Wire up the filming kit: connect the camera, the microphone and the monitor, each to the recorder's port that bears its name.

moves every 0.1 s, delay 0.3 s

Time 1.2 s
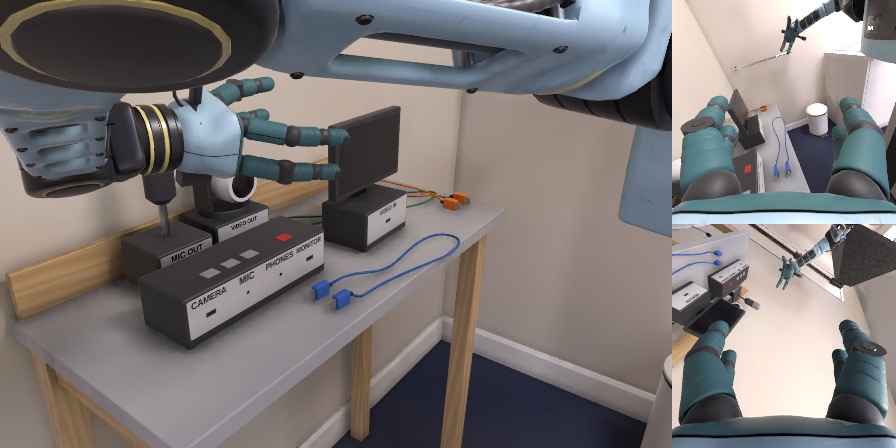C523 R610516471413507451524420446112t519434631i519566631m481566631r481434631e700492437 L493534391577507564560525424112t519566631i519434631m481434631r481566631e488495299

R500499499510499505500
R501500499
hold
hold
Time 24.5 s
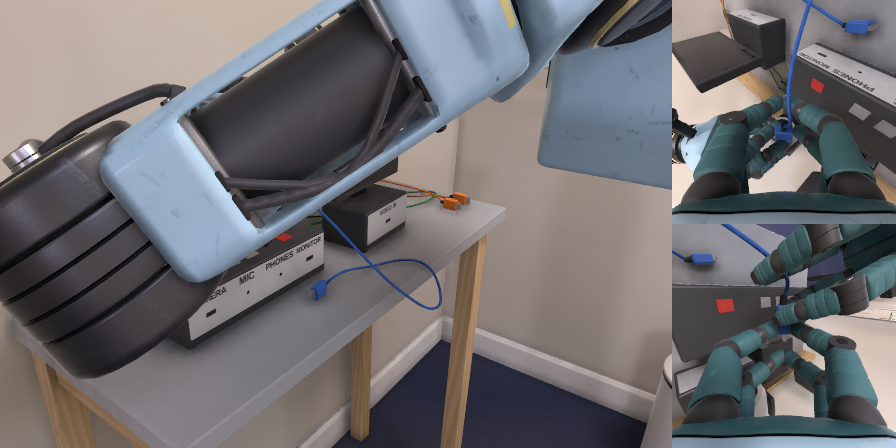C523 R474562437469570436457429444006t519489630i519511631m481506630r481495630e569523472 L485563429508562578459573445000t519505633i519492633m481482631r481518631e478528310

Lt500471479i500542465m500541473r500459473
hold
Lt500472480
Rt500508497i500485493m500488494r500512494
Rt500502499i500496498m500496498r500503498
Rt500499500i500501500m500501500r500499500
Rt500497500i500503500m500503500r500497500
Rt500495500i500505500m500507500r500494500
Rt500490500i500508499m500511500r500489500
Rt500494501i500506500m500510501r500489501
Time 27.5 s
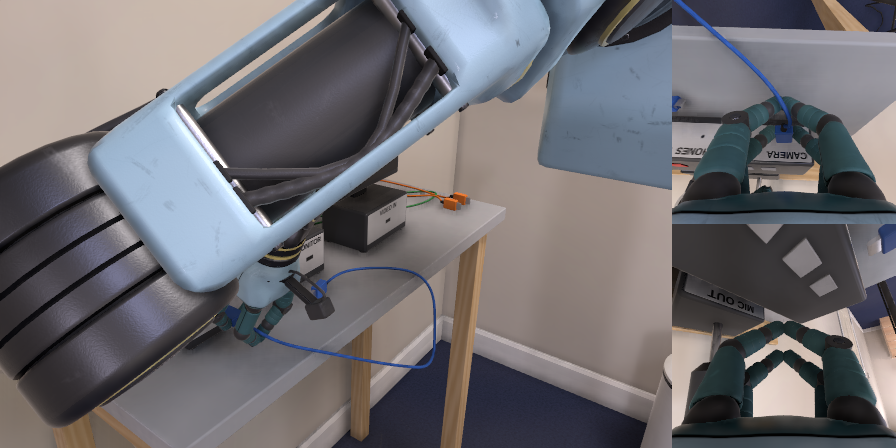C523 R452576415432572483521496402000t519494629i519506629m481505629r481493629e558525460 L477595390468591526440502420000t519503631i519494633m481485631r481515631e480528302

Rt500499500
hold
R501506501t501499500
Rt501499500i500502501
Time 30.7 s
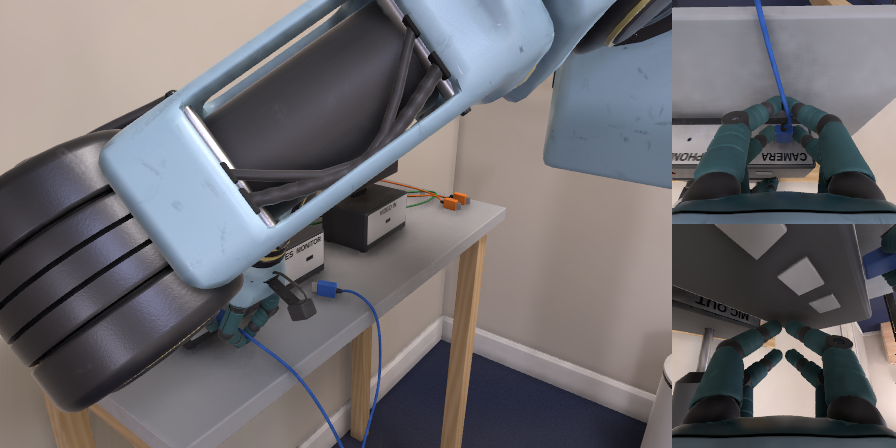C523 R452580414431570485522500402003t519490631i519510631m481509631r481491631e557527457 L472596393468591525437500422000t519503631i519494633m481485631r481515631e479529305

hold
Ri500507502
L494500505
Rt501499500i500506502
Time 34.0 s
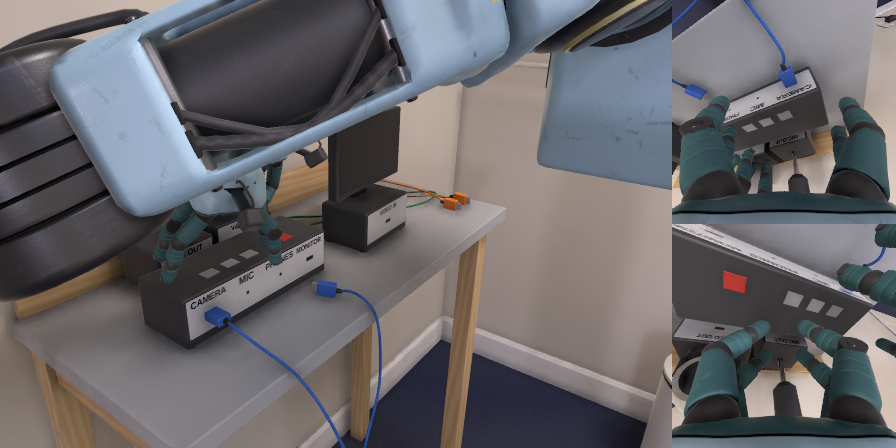C523 R473572428469595496469486406028t519478631i519522631m481522631r481478631e558519465 L469573400482596523409493458112t519565631i519435631m481435631r481565631e473519310

R532541499502513488500 L493499519496534498500
R518552499501507493500 L493499518497534498500
R508541499 L493499518498534497500
R504521499 L493499518499534497500
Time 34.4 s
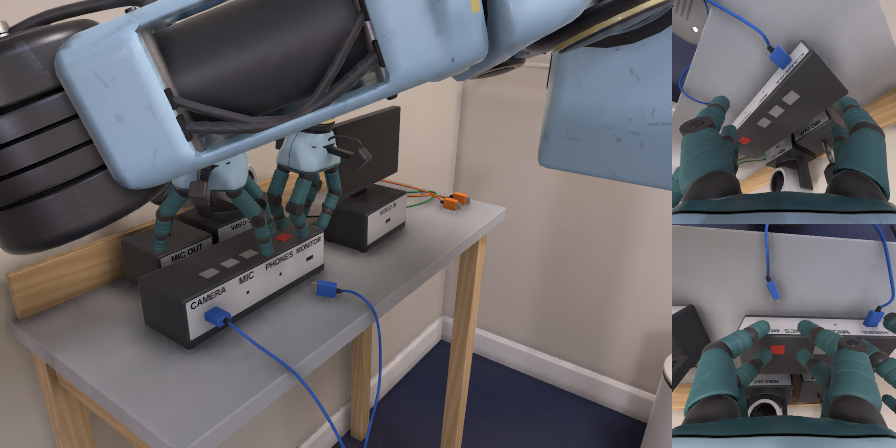C523 R494577428491600503442497419028t519478631i519522631m481522631r481478631e562520468 L466572407494598520400494499112t519565631i519435631m481435631r481565631e470517318

L493499519500534497500
R502501500500500500500 L493499518501532497500
L496499512501522498500
hold
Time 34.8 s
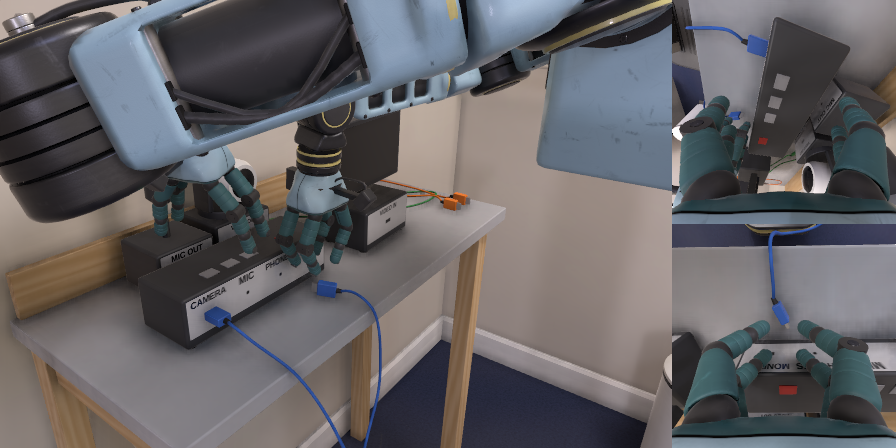C523 R497590428496600504439500421028t519478631i519522631m481522631r481478631e564526466 L463572413506598517408499540112t519565631i519435631m481435631r481565631e469517326

hold
hold
hold
hold
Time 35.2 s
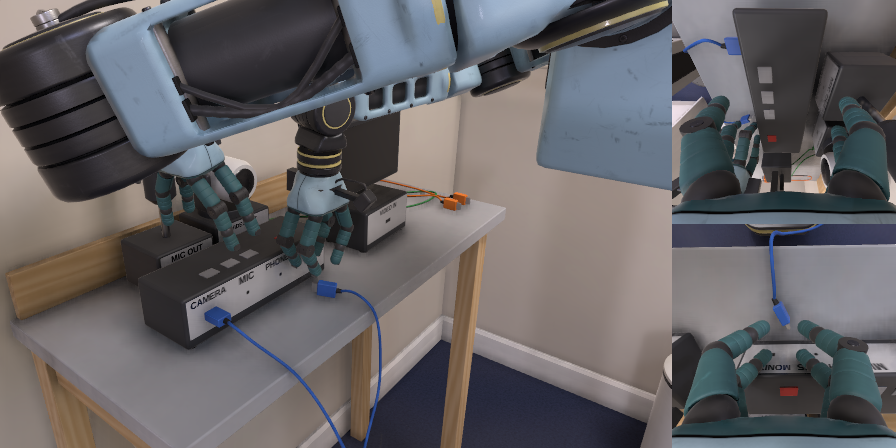C523 R497590428496600503439500421028t519478631i519522631m481522631r481478631e564526466 L462571417513598516421501561112t519565631i519435631m481435631r481565631e470517333

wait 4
R501508500
R501517501
R501521502
R501520502
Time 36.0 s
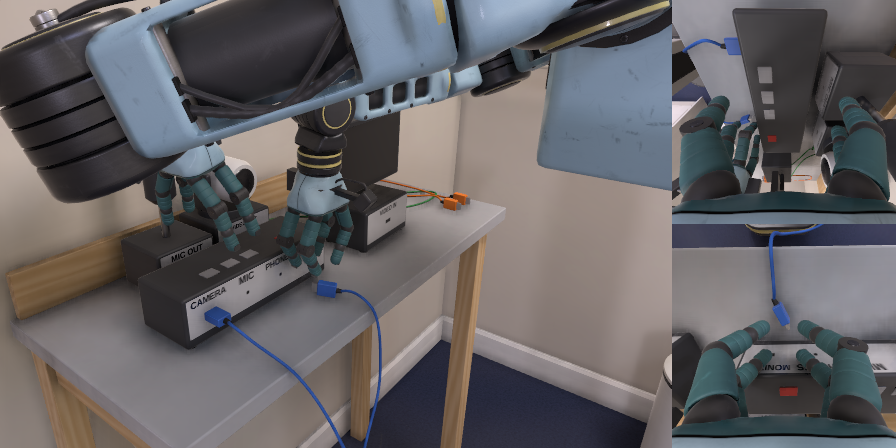C523 R497590428496600503439500421028t519478631i519522631m481522631r481478631e564526466 L462571417513598516421500561112t519565631i519435631m481435631r481565631e470517333

R500515502
R500512501
R500507501
hold
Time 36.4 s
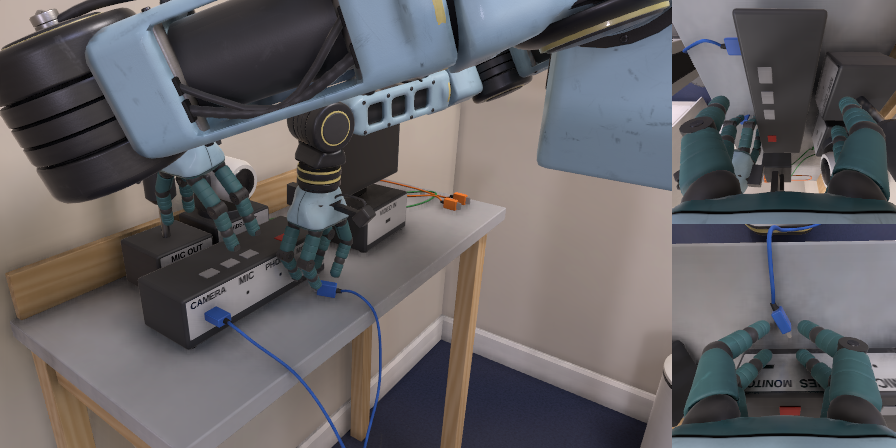C523 R497596428496600503439500421028t519478631i519522631m481522631r481478631e564528464 L462571417513598516421500561112t519565631i519435631m481435631r481565631e470517333

hold
Rt500505500i500495500m500495500r500506500
hold
Rt500505500i500495500r500506500
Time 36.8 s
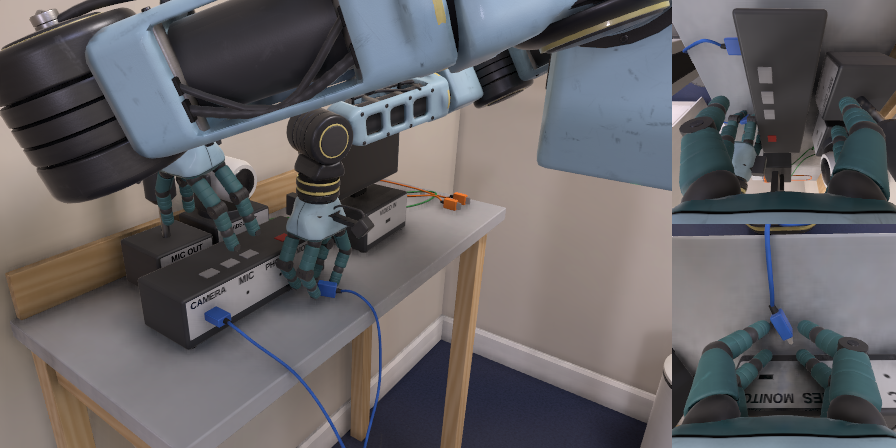C523 R496600429496600503439500421028t519478631i519522631m481522631r481478631e564529463 L462571417513598516421500561112t519565631i519435631m481435631r481565631e470517333

Rt500505500i500495500m500495500r500506500
Rt500505500i500495500m500495500r500506500
Rt500505500i500495500r500506500
Rt500505500i500495500m500495500r500506500
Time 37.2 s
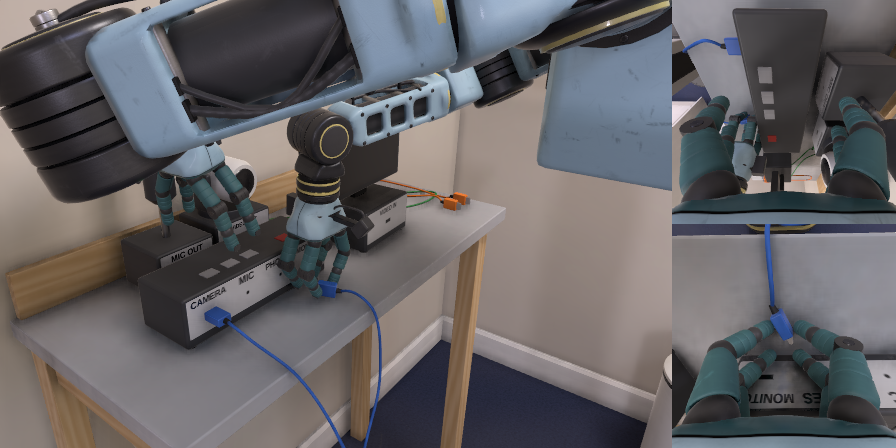C523 R496600429496600503439500421018t519483631i519517631m481518631r481484631e564529464 L462571417513598516421500561112t519565631i519435631m481435631r481565631e470517333

Rt500500499i500500499r500506500
Rt500499499i500500499m500495500r500506499
Rm500495500
Rm500495500r500503500
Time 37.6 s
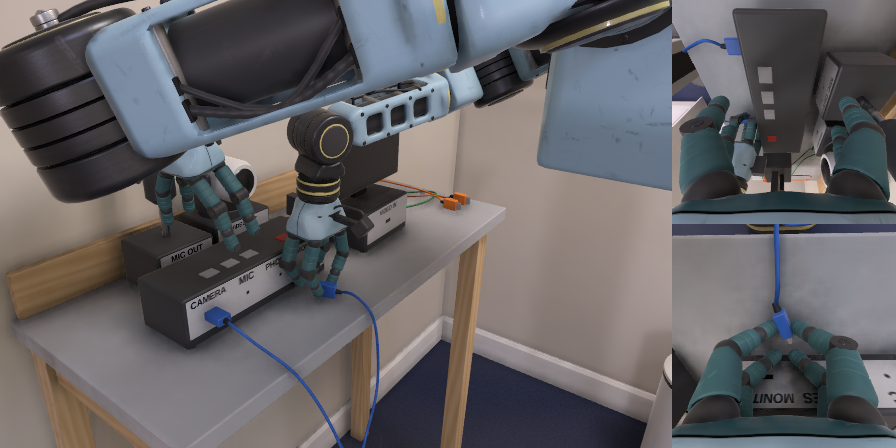C523 R496600429496600503439500421011t519487632i519514632m481512631r481490631e564529464 L462571417513598516421500561112t519565631i519435631m481435631r481565631e470517333

Rm500495500
Rt500506498i500491497m500492496r500509496
Rt500516493i500475488m500477486r500524485
Rt500525486i500463476m500465473r500536471
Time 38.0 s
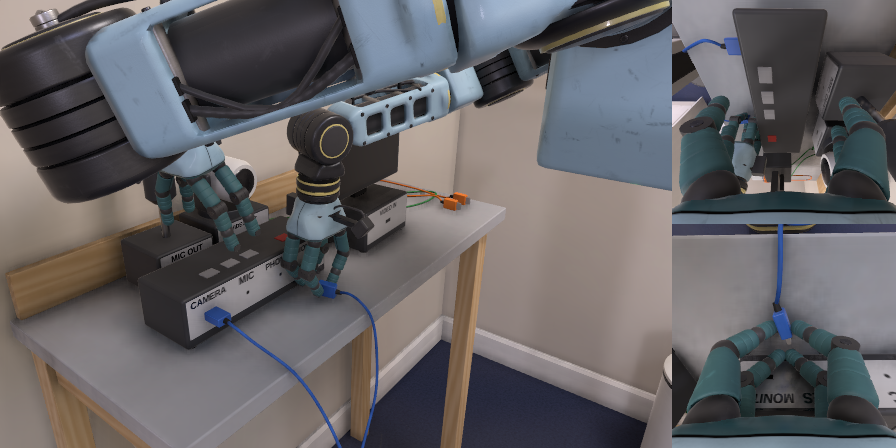C523 R496600429496600503439500421013t519486631i519515631m481508631r481494631e564529464 L462571417513598516421500561112t519565631i519435631m481435631r481565631e470517333

Rt500526485i500462473m500463470r500538469
Rr500537469
hold
hold
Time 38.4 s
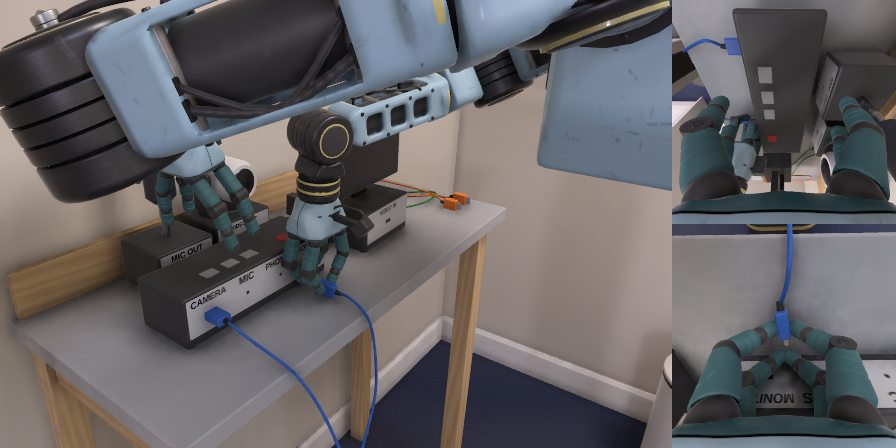C523 R496600429496600503439500421006t519489629i519511630m481506630r481496630e564529464 L462571417513598516421500561112t519565631i519435631m481435631r481565631e470517333

hold
R501498499
R504491498
R507483496499500500500
R511475498496500503500
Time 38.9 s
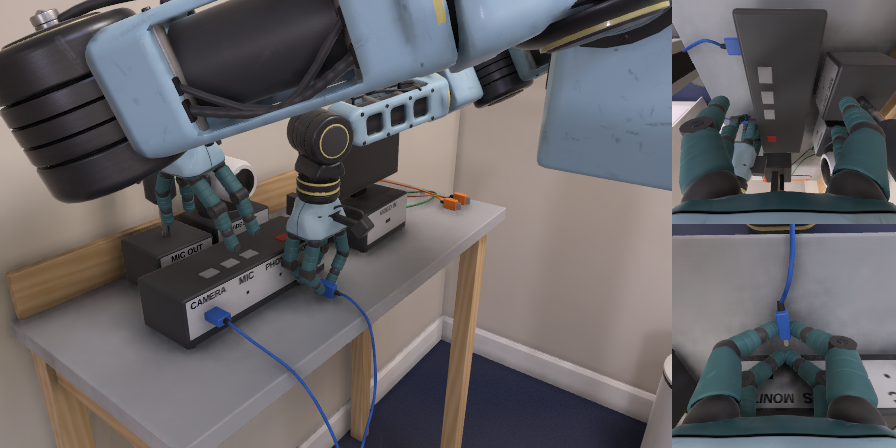C523 R496600429496600503439500421005t519489629i519511630m481506630r481496630e564529464 L462571417513598516421500561112t519565631i519435631m481435631r481565631e470517333

R514471501492500506500 L504500502
R520470507484499510500 L514505513
R526471513477499515500e561495538 L526511526
R530471517471499519500 L534515535501500500500
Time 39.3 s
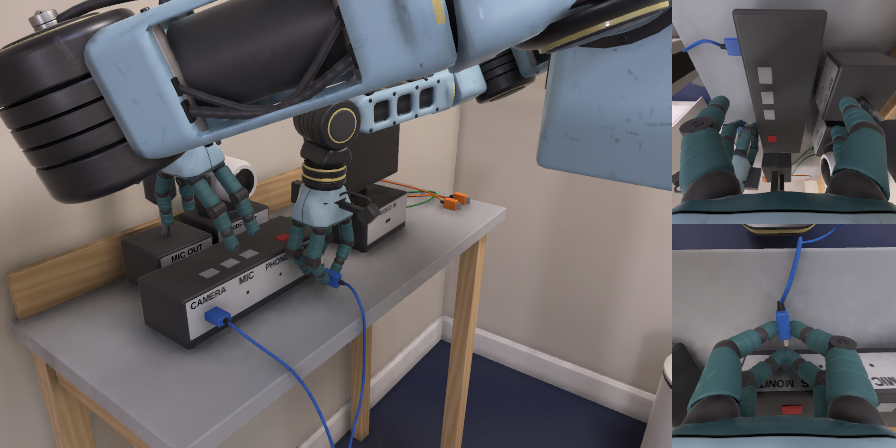C523 R498594428493600501439497421005t519490629i519511630m481506630r481496630e566528466 L462571417513598516421500561112t519565631i519435631m481435631r481565631e470517333

R532471520468499521500 L536516536
R533471520467498522500 L526511525501500501500
R530472519468499522500
R520480514478500516500
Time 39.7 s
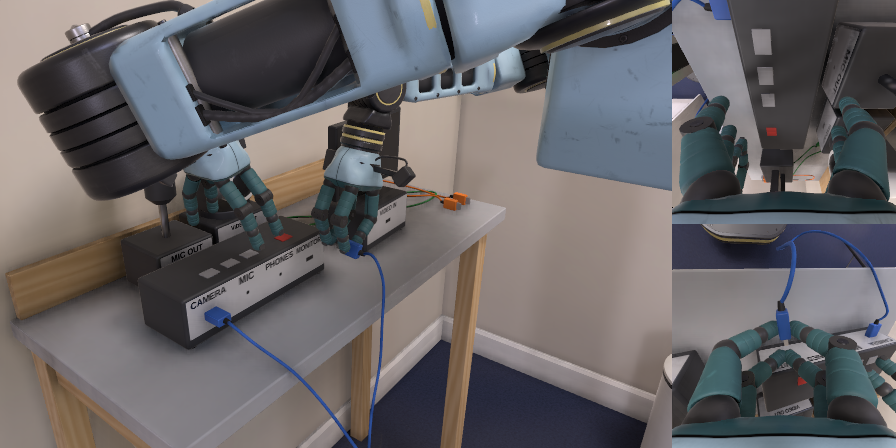C523 R506583431476593473443464426005t519490629i519511630m481506630r481496630e585527478 L470576426513598516421501561112t519565631i519435631m481435631r481565631e471519339

hold
R502497502496500503500
hold
hold
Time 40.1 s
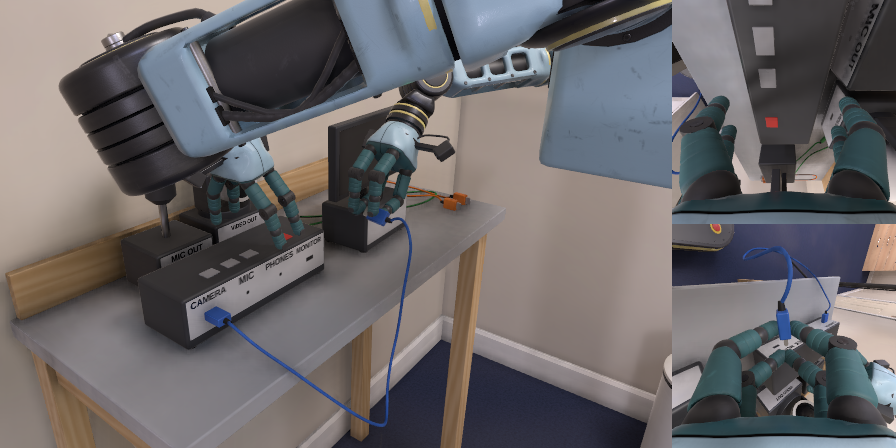C523 R515574437458572445456431443005t519490629i519511630m481506630r481496630e611524484 L475578431512598517421500561112t519565631i519435631m481435631r481565631e473520345

hold
hold
hold
R500500498 L500499498
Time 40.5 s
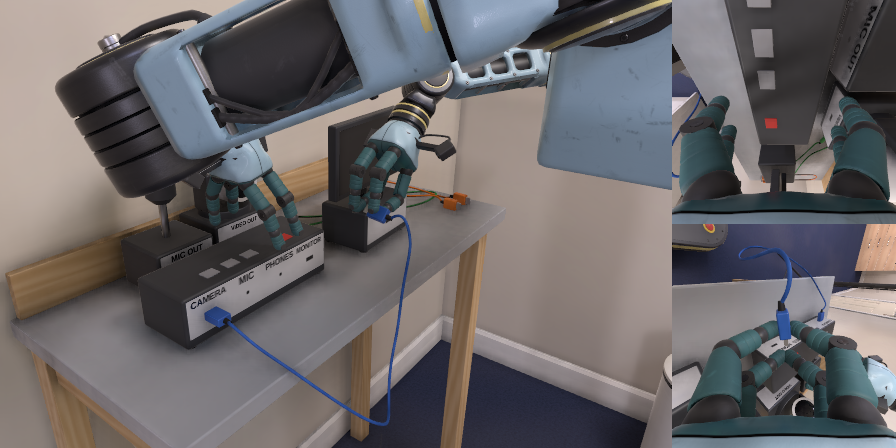C523 R515574437457571444457429444005t519490629i519511630m481506630r481496630e613523484 L475578431512598517421500561112t519565631i519435631m481435631r481565631e473521345

hold
hold
hold
hold
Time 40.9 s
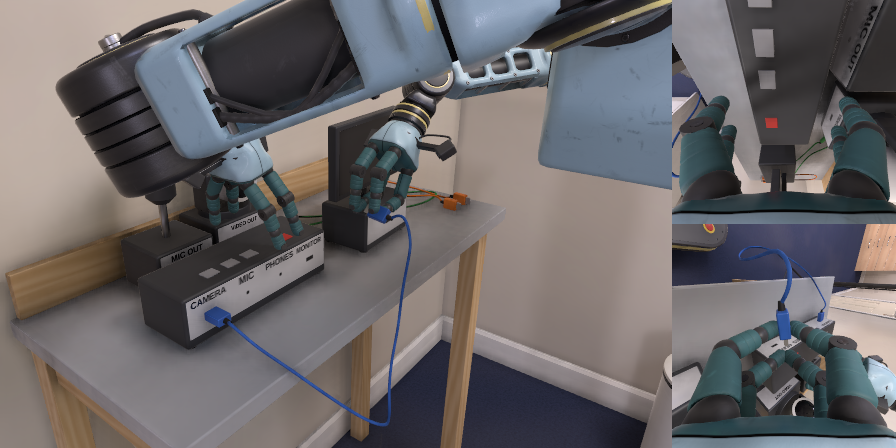C523 R515574437457571444457429444005t519490629i519511630m481506630r481496630e613523484 L475578431512598517421499561112t519565631i519435631m481435631r481565631e473521345

hold
hold
Rt499523486i501463472
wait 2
L501501499
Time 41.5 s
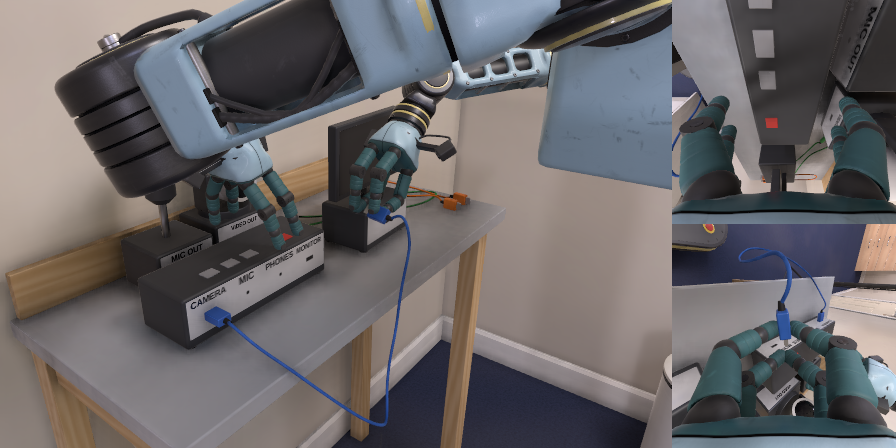C523 R515574437457571444457429444005t519490629i519511630m481506630r481496630e613523484 L475578431512598517421500561112t519565631i519435631m481435631r481565631e473520345

L502507500
L503515502e503503505
L503521503e504505507
L504523503500500500500
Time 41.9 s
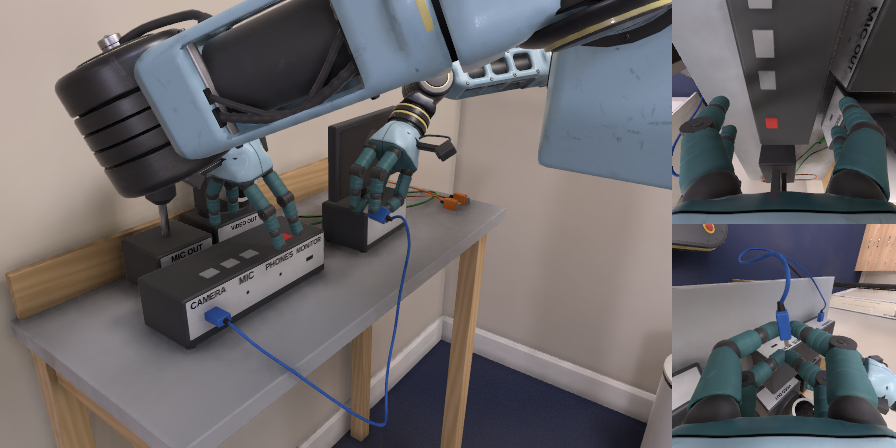C523 R515574437457571444457429444005t518490629i519511630m481506630r481496630e613523484 L475578431512598517421500561112t519565631i519435631m481435631r481565631e473521345

L503523503
L504521503
L503514502500500500500
hold
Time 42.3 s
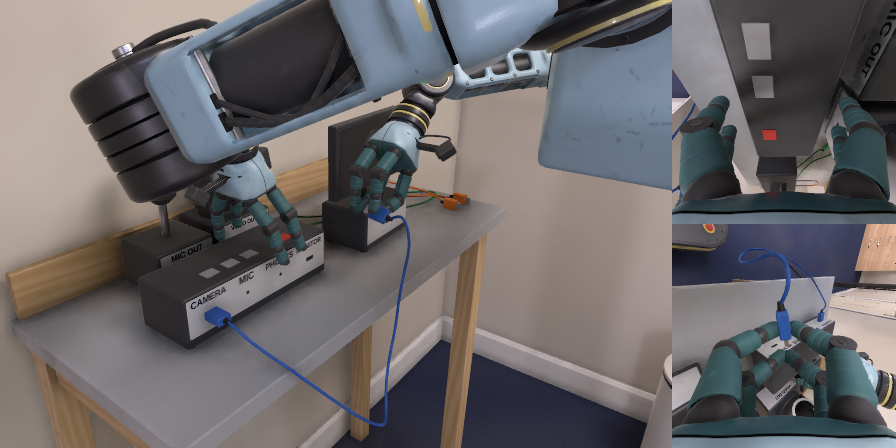C523 R515574437457571444457429444005t518490629i519511630m481506630r481496630e613523484 L476585432513598516421500561112t519565631i519435631m481435631r481565631e474522347

hold
Lt500495500i500505500m500505500r500496500
hold
Lt500495500i500505500r500496500
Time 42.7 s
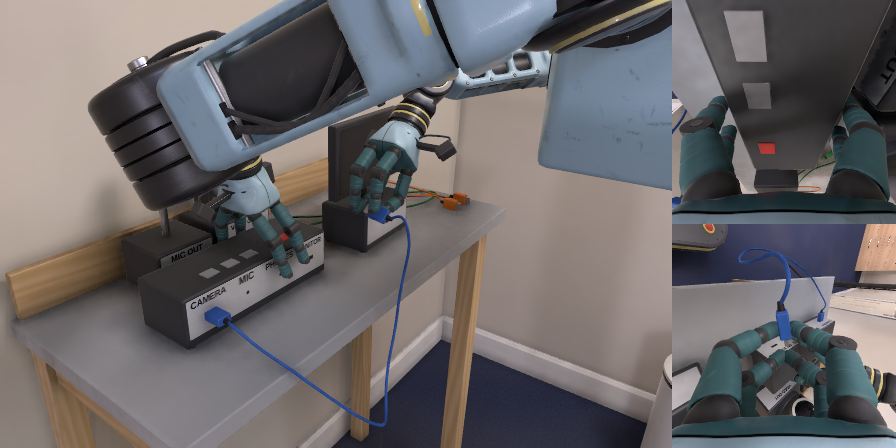C523 R515574437457571444457429444005t518490629i519511630m481506630r481496630e613523484 L476590433513598516421500561112t519565631i519435631m481435631r481565631e476524348

Lt500495500i500505500m500504500r500496500
Lt500495500i500505500m500504500r500496500
Lt500501500i500505500m500504500r500496500
Lt500502500i500504500m500504500r500496500
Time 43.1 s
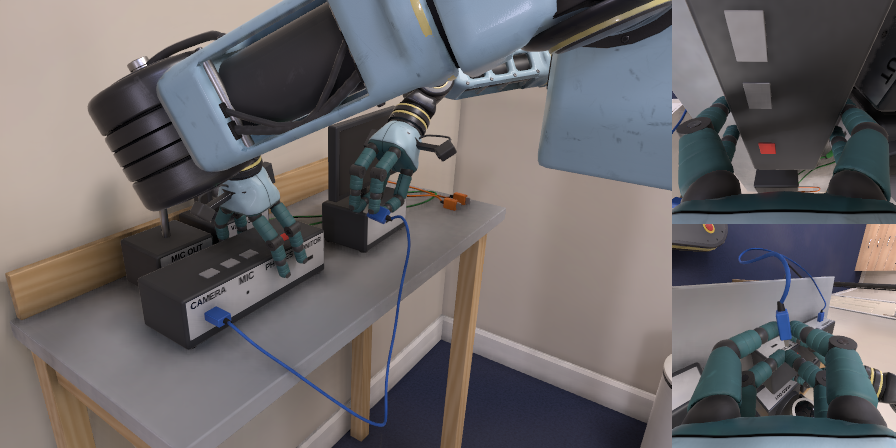C523 R515574437457571444457429444005t518490629i519511630m481506630r481496630e613523484 L476590433513598516421500561104t519560631i519440631m481440631r481561632e476524348

Li500504500m500504500r500501500
Li500504500m500504500
Rt500523487i500462471 Li500499500m500504500
Lm500504500
Lt500493502i500510501m500508501r500490502
Lt500479503i500530500m500528500r500470503
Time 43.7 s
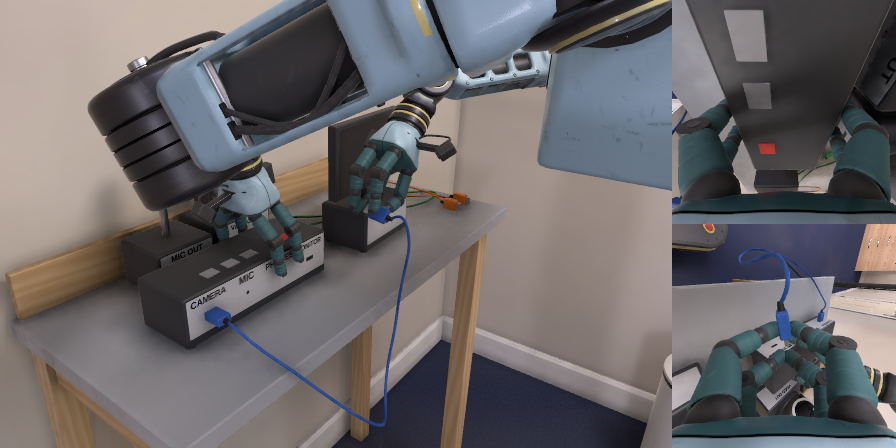C523 R515574437457571444457429444005t518490629i519511630m481506630r481496630e613523484 L477590433513598516421500561097t519560631i519447631m481447631r481560631e476524348

Lt500467501i500548493m500546494r500452498
Lt500466500i500552490m500552491r500448495
L502499497m500552490
L506499494
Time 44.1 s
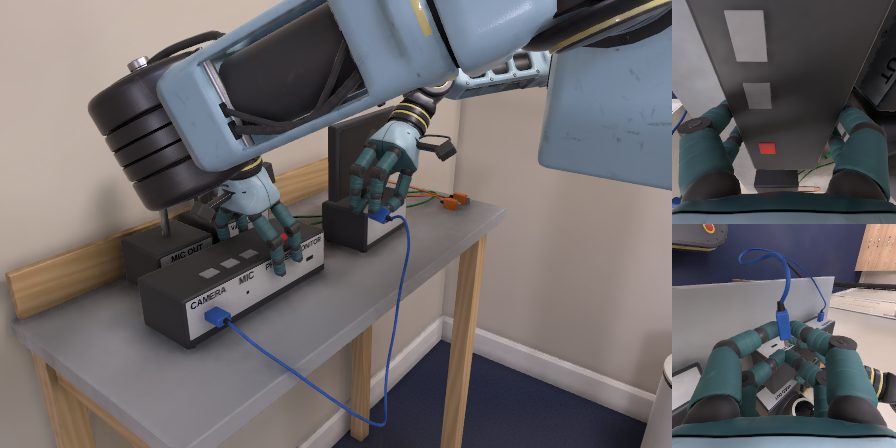C523 R515574437457571444457429444005t518490629i519511630m481506630r481496630e613523484 L476590433513598516421500561091t519556632i519449632m481449632r481556632e476524348

L510499491
L515499487i500551490m500551490
L520499483
L523499481
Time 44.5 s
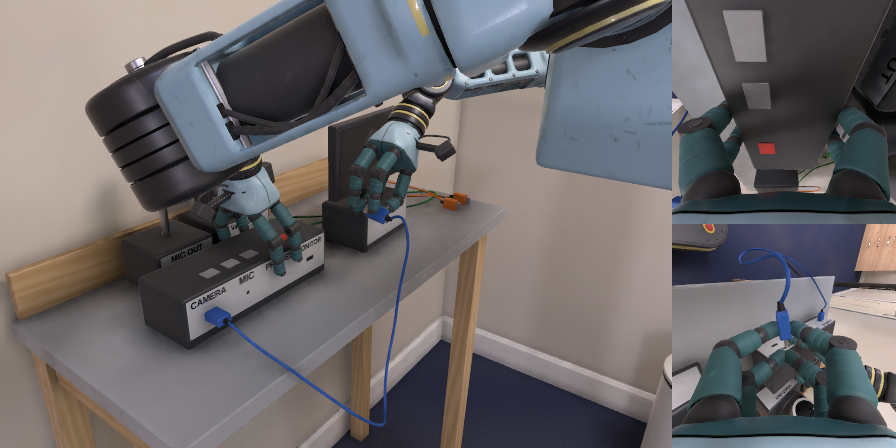C523 R515574437457570444457429444005t518490629i519511630m481506630r481496630e613523484 L477590433513598516421500562089t519554632i519449632m481449632r481554632e476524348

L523499481
L522499482
L521499482
L520499483
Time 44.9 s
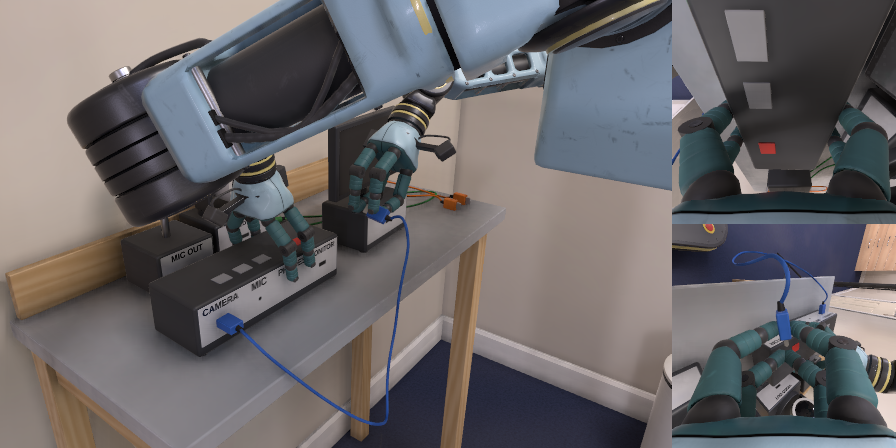C523 R515574437457571444457429444005t518490629i519511630m481506630r481496630e613523484 L482590428513598516422500562089t518555632i519450632m481450632r481555632e475525344

L518499485
L516499487
R502499498 L512499490t500484501i500527499m500527499r500474501
Lt500501500i500501500m500501500r500501500
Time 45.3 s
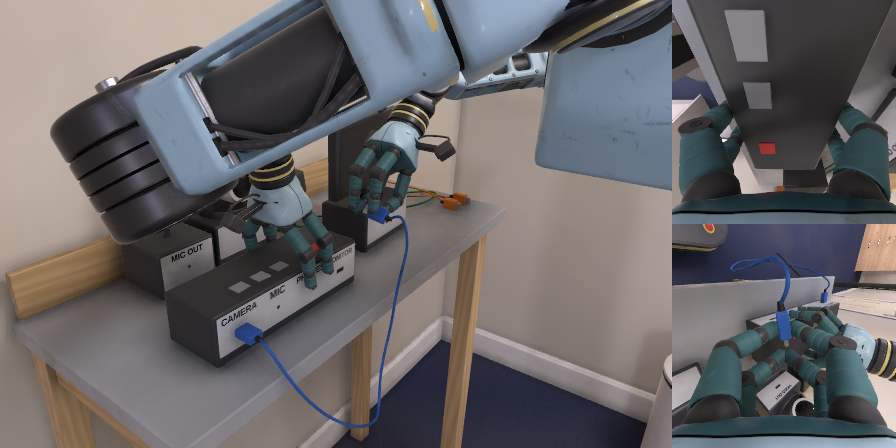C523 R515574437457570444457429444005t518490629i519511630m481506630r481496630e613523484 L489590423513598516422500562089t518555632i519450632m481450632r481555632e474526339

Lt500502500i500498500m500498500r500502500
Lt500503501i500495500m500495500r500503501
Lt500505501i500487500m500487500r500505501
Lt500505501r500505501
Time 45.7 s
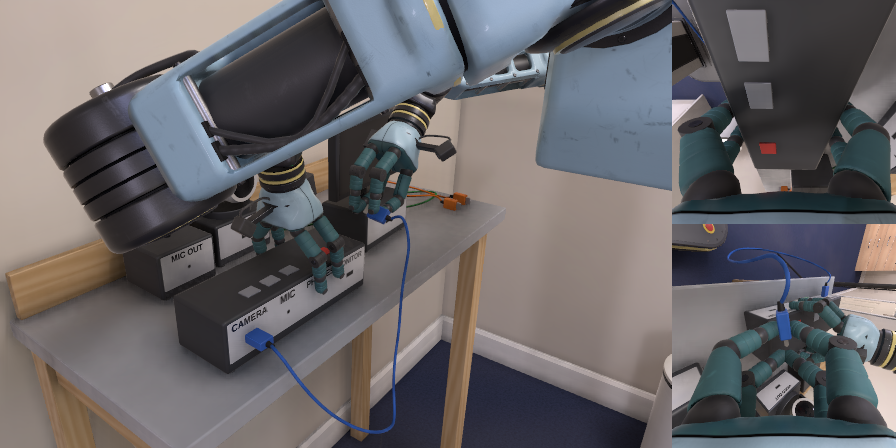C523 R515574437457571444457429444005t518490629i519511630m481506630r481496630e613523484 L492590421513598516422500562093t518558631i519449632m481449632r481558631e474527336

Lt500503501r500504500
Lr500503500
Lt500497501i500501500m500501500r500499500
Lt500492503i500507502m500507502r500491503
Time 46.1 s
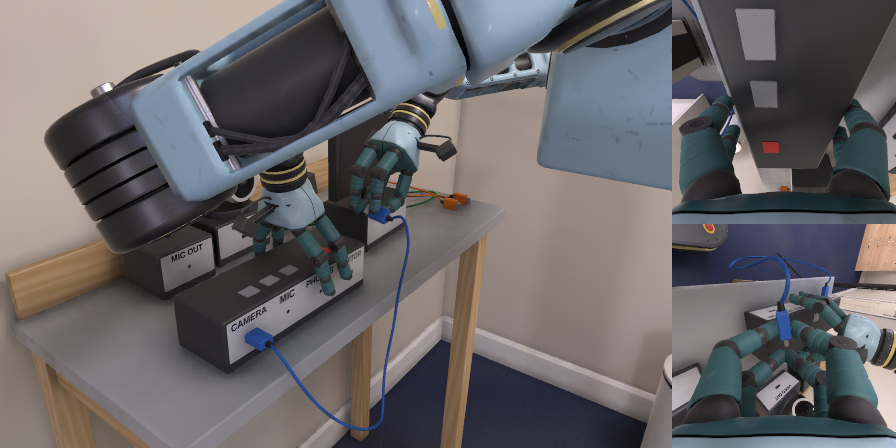C523 R515574437457571444457429444005t518490629i519511630m481506630r481496630e613523484 L492590421513598516421500562112t518568630i519438632m481438632r481566631e474527336

Rt500522488i499462470 Lt500488503i500514503m500513503r500485504
Lt500487504i500516503m500516503r500483504
Li500511502m500511502r500487503
Lt500494502i500503501m500504501r500491502
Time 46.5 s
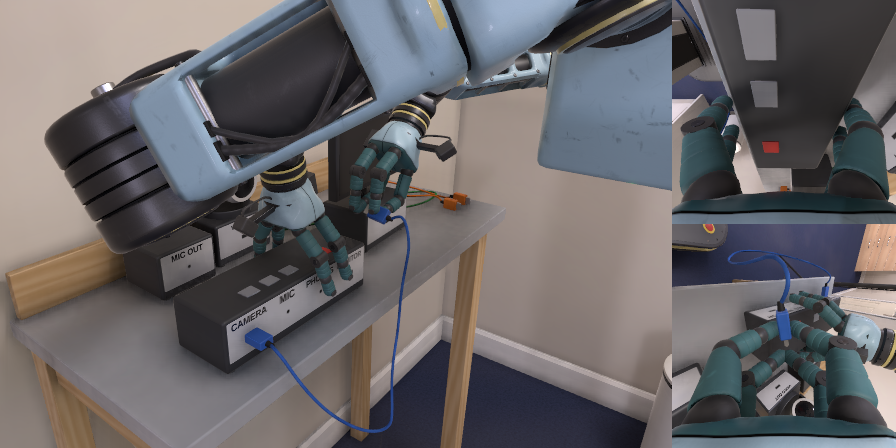C523 R515574437457571444457429444005t518490629i519511630m481506630r481496630e613523484 L492590421513598516421500561111t518567631i519440632m481440632r481565632e474527336

Lt500497501i500498500m500498500r500496501
Lt500499500i500496499m500496499r500498500
Li500496499m500496499r500499500
Lt500499501i500496499m500495499r500500501
Lt500499501i500496499m500495499r500500501
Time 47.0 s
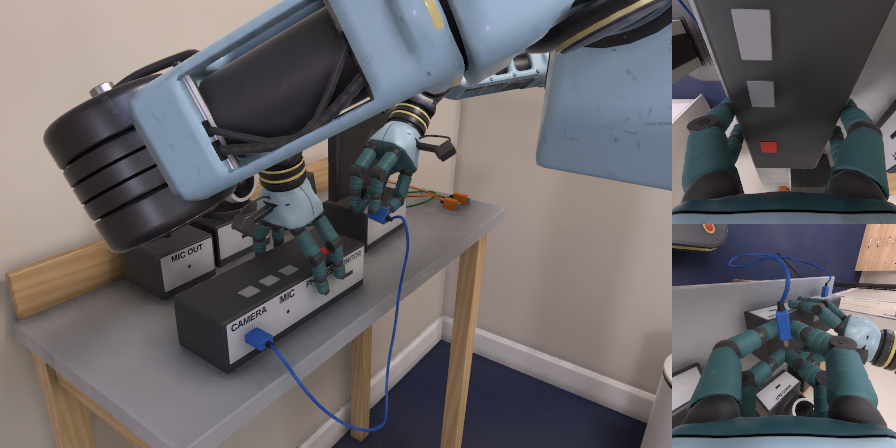C523 R515574437457571444457429444005t519489629i519511630m481506630r481496630e613523484 L492590421513598516421500561100t518563632i519447634m481447634r481561633e474527336

Lt500499501i500496499m500496499
L501496497t500496501i500499500m500500499r500496501
L500486495t500492502i500506501m500506501r500491502
L498475494500499500500i500508502m500508502r500490503
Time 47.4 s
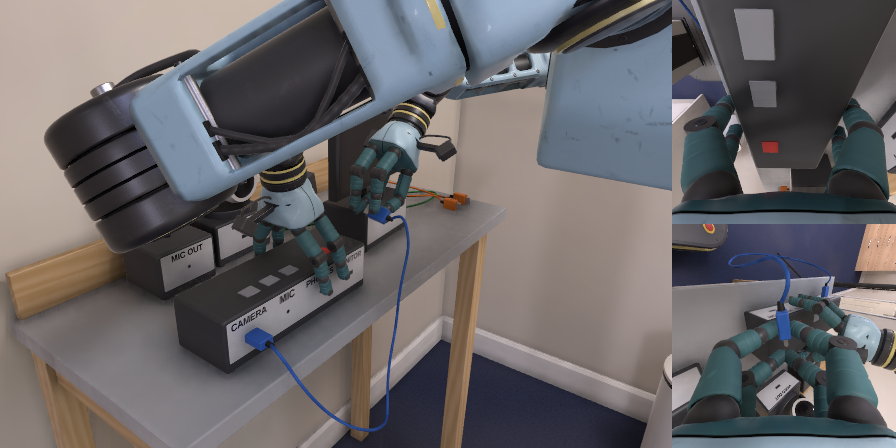C523 R515574437457571444457429444005t519489629i519511630m481506630r481496630e613523484 L492590421513598516421500562108t518566631i519443633m481442633r481564632e474527336

L497469493501496499500t500495502i500505501m500505501r500494502
L497469494502492498500t500491502i500511501m500511501r500487502
L496473495504485497500t500480503i500527500m500527500r500470502
L495478497506478495500t500468501i500545494m500545494r500452496
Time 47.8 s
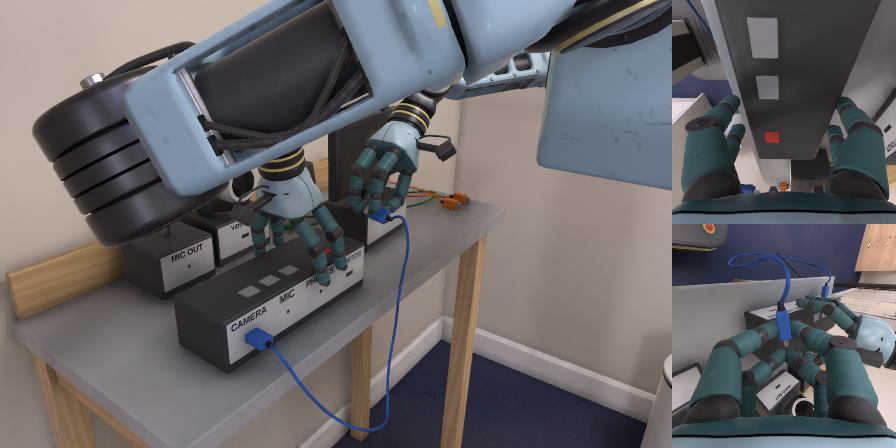C523 R515574437457570444457429444005t519489629i519511630m481506630r481496630e613523484 L491584420513598516421500561098t518561632i519447634m481446634r481559633e473525335

L494482499507471492500t500509497i500487497m500487497r500514496e498497480
L495484499508468490500t500507496i500485497m500486497r500516495
L496485499508467488500t500505496i500490498m500491498r500511496
L496486499509467487500t500496498i500500497m500500497r500503496
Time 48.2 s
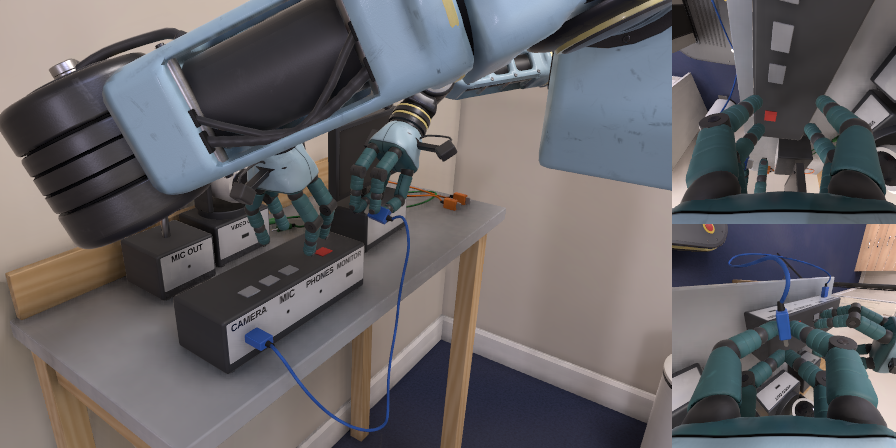C523 R515574437457570444457429444005t519489629i519511630m481506630r481496630e613523484 L490575419513596524410501544044t518537635i519477634m481476633r481526635e472523330

L496486500509468486500t500491499i500507498m500507498r500494498
L496486500509469484500t500489499i500511499m500511499r500490499
L495485500508469483500t500489500i500512500m500512500r500489500
R500493499 L495485499508470482500t500488500i500512500m500511500r500488500
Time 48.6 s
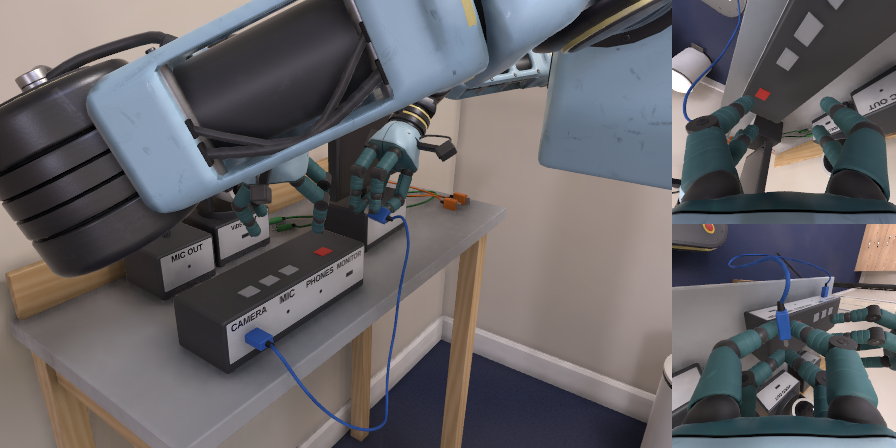C523 R515574437457570444457429444005t519489629i519511630m481506630r481496630e613523484 L488570419513591540401512505068t518545632i519462632m481462632r481543632e472523322

R498473498 L496485499509470481500t500488500i500505500m500505500r500488500
R492456495499498499500 L496486499509471480500t500495499i500508498m500508498r500492498
R479456490498496497500 L496486499509472478500t500484496i500526491m500526491r500475492
R465467487497494495500 L495486500509473477500t500498500i500502500m500501500r500498500
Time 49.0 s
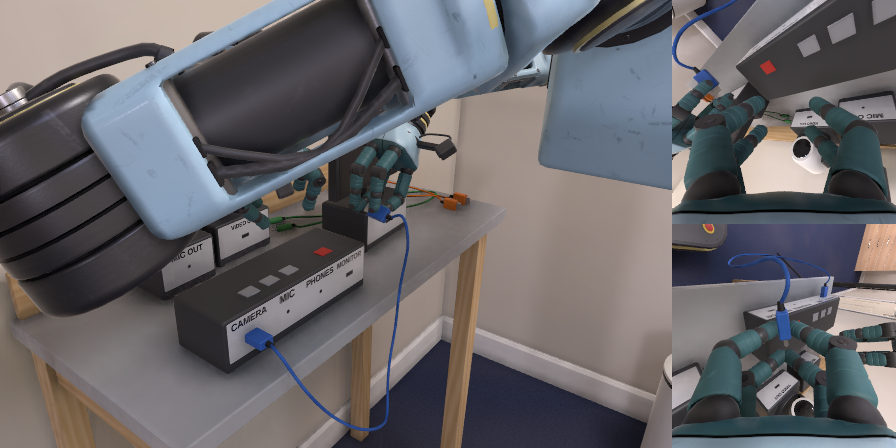C523 R515573437457571444457429444005t519489629i519511630m481506630r481496630e613523484 L486564419514583554410534471042t518532631i519474631m481474631r481531631e474524315

R450482489496493494500 L495486500509474476500t500490498i500511497m500511497r500487497
R441492495496493495500e428504487 L495488500508478478500t500504502i500488504m500488504r500508504
R436498505497494496500e428499482 L498492499505486485500i500491502r500506502
R438501512498495497500
